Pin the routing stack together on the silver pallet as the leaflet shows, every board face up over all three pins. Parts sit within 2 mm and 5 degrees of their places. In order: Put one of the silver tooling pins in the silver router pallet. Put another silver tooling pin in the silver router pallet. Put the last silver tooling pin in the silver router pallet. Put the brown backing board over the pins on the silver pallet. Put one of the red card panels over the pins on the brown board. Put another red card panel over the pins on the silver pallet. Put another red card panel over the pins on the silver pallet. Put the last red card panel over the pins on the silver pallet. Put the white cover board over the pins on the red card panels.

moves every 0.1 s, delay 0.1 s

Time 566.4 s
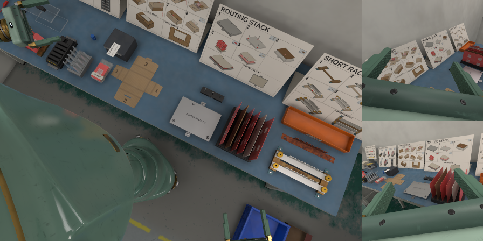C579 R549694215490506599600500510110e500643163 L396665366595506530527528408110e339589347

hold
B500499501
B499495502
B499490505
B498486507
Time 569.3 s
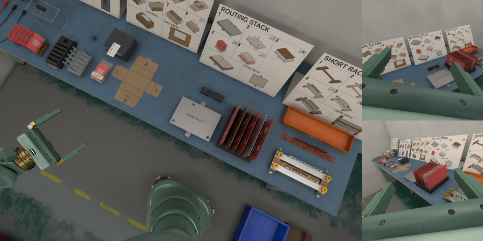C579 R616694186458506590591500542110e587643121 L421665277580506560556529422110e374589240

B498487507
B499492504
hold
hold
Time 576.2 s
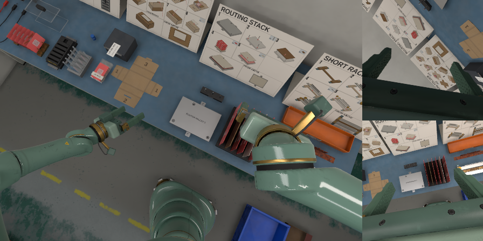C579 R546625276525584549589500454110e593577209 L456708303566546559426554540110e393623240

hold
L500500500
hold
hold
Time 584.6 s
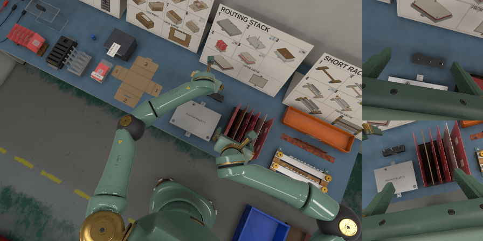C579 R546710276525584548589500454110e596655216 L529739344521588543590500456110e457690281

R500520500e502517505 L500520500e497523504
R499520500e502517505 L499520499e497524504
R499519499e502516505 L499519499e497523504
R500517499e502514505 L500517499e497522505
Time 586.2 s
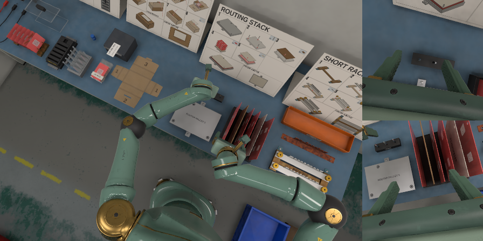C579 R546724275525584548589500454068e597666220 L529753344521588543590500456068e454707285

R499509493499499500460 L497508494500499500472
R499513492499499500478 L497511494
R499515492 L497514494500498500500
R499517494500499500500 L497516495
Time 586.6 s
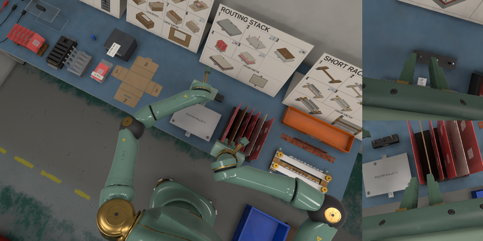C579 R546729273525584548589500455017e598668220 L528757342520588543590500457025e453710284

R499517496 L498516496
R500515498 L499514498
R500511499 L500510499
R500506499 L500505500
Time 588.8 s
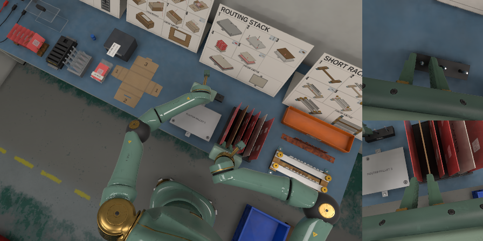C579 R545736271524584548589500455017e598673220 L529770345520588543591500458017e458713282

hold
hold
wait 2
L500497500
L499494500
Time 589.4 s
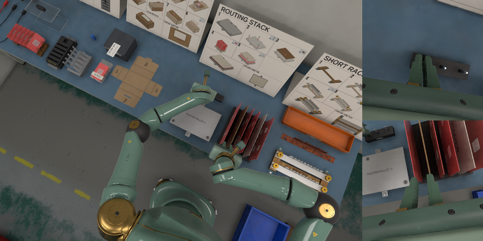C579 R545736271524584548589500455017e598673220 L529769345520588543591500458005e458713282

L499488499
L498483498
L492481492
L484484484
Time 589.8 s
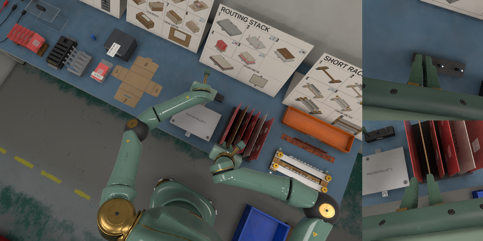C579 R545736271524584548589500455017e598673220 L528763344520588543591500458005e455711283

L475490474
L468495466
L463498461
L462499460
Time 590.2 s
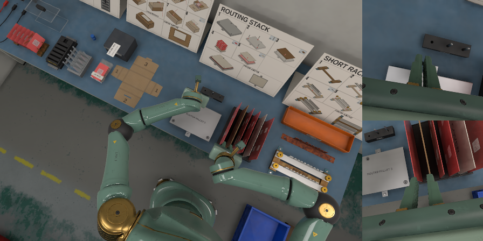C579 R545736271524584548589500455017e598673220 L515760332520587544591500458005e437712281

L462500459
L462501460
L463502462
L466504465
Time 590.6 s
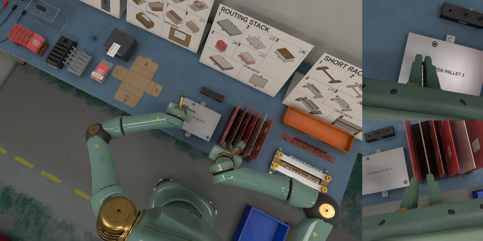C579 R545736271524584548589500455017e598673220 L499760316520587544591500458005e418709276

L474508472
L481512479499500500500
L488512487
L493509492499500500500
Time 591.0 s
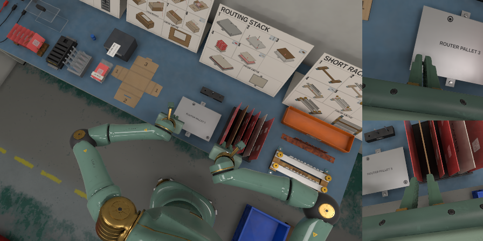C579 R545736271524584548589500455017e598673220 L491764307520588544591500458005e409708271

L497504496
hold
hold
hold
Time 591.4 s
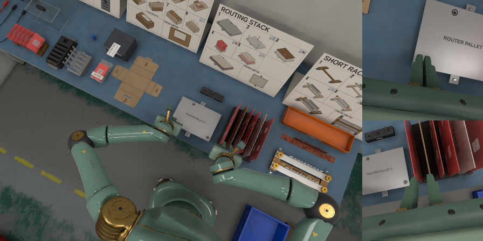C579 R545736271524584548589500455017e598673220 L490765306520588543591500458004e408708271

hold
L500500501
L499500502
L499501502
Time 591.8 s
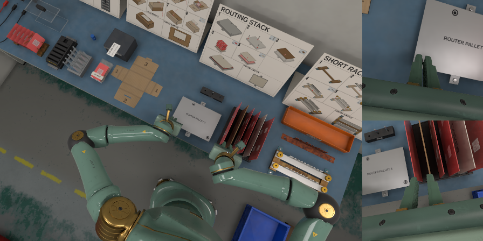C579 R545736271524584548589500455017e598673220 L490765307520588543591500458005e408708271

L499502501
L500504500
L500505499
L500505499
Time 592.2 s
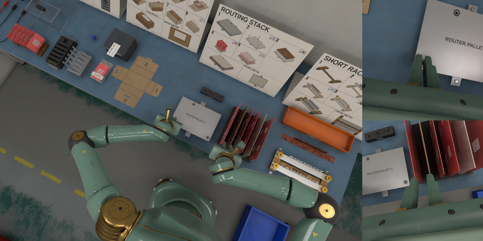C579 R545736271524584548589500455017e598673220 L490767307520588543591500458005e408708270

L500505500
L500505500
L500504499
L500503499
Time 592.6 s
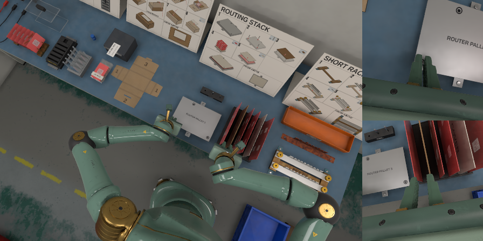C579 R545736271524584548589500455017e598673220 L490769307520588543591500458005e409709270

L500503499
hold
hold
hold
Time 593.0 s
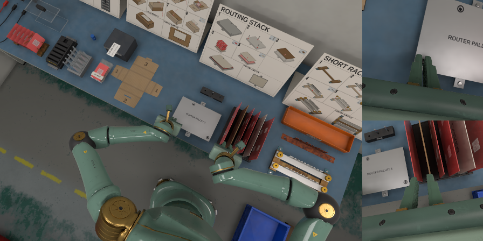C579 R545736271524584548589500455017e598673220 L490770307520588543591500458005e409709270

L500499500500500500520
hold
hold
hold
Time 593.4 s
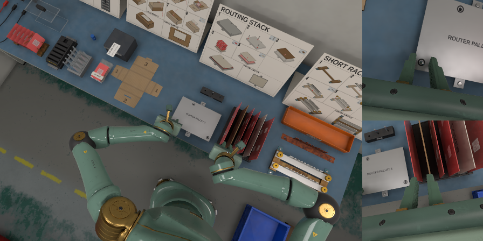C579 R545736271524584548589500455017e598673220 L490770307520588543591500458025e409709270

L500497499
L499493498
L501487499
L506481501500502500500
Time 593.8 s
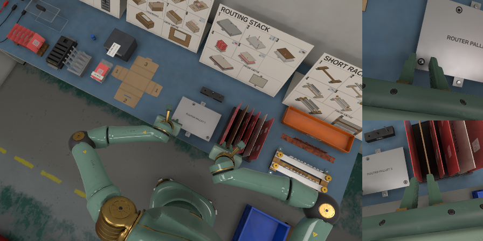C579 R545736271524584548589500455017e598673220 L490767307520588543591500458025e408708270

L515481506500505500500
L527485513501508500500
L537491519501510500500
L544495522501512499500
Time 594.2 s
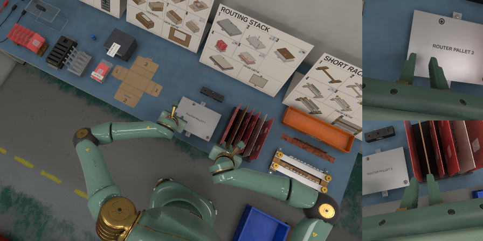C579 R545736271524584548589500455017e598673220 L500761312524588542586500449025e416709275

L547498523501513499500
L547498524501514499500
L547498524501514499500
L547498524501513499500
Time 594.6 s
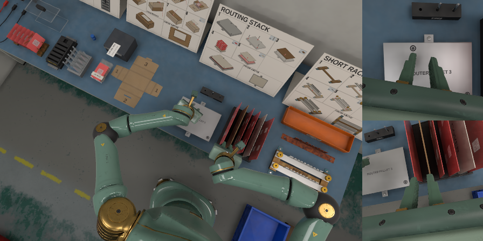C579 R545736271524584548589500455017e598673220 L520760321533587536575500433025e433712280

L546499523501513499500
L544500523501512499500
L538503519501510499500
L529507515501506499500
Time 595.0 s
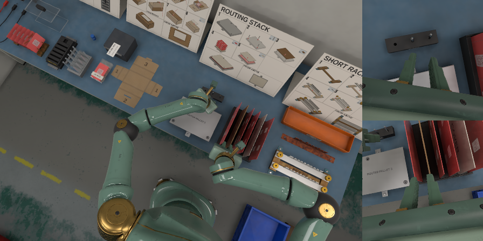C579 R545736271524584548589500455017e598673220 L538761330539587530562499422025e451712283

L519509510501503499500
L510508506
L504506503
L501503501501500500500
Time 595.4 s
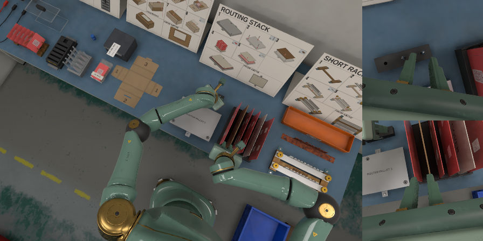C579 R545736271524584548589500455017e598673220 L543765333540587529560499420025e458713282

hold
hold
hold
L501501501
L503503502
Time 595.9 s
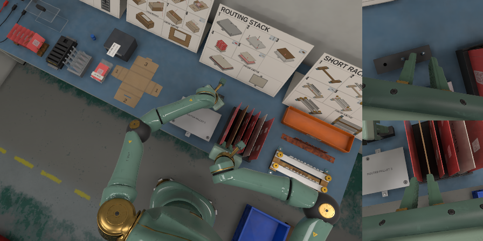C579 R545736271524584548589500455017e598673220 L544765333540587530560500420025e459713282

L506505503
L507507504
L506507505
L505506504
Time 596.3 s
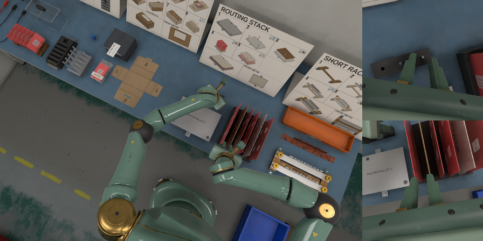C579 R545736271524584548589500455017e598673220 L546768335540587530560500420025e463713281

L504504503
L502502501
L500501500
hold
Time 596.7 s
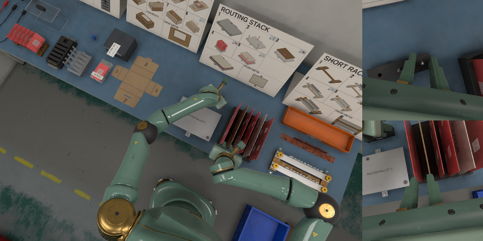C579 R545736271524584548589500455017e598673220 L547769336540587530560500420025e465714281

L500500499500500500475
hold
L500499500
hold
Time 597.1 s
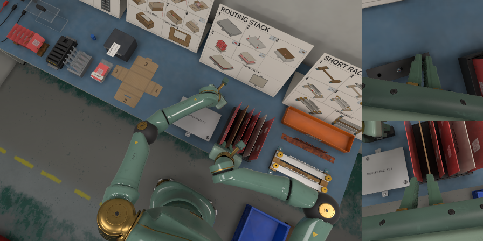C579 R545736271524584548589500455017e598673220 L547770336540587530560500420005e465714281

hold
hold
L500497499
L500494499
L500489499
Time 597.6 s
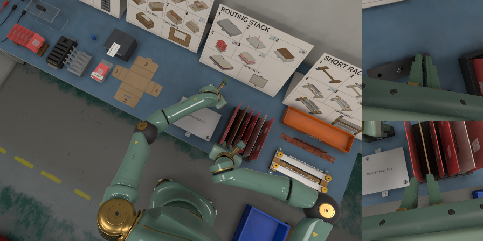C579 R545736271524584548589500455017e598673220 L547769336540587530560500420005e465713281

L499484498
L497482491
L494483481
L490488468
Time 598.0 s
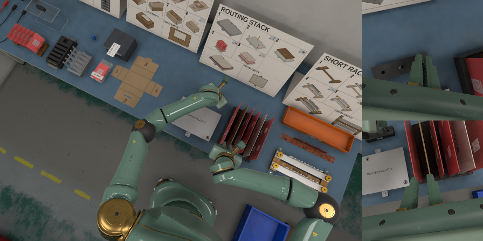C579 R545736271524584548589500455017e598673220 L547763334540587530560500420005e460712282

L487493458
L485497452
L484499449
L484499448
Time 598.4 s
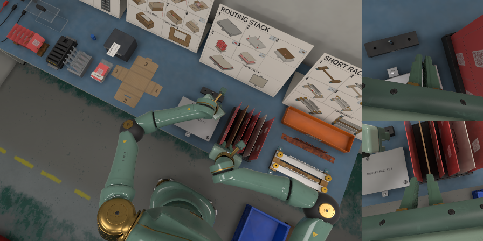C579 R545736271524584548589500455017e598673220 L541759317540586531560501420005e448714282

L484499449
L485501452
L487504456
L490508465
